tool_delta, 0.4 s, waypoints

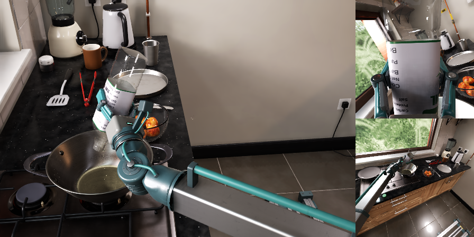R -153 462 834, -31 -28 91, 81 42 41, 59. Camera 751, 0 53 85, 100 0 0

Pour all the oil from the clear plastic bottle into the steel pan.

R500501500500500500498
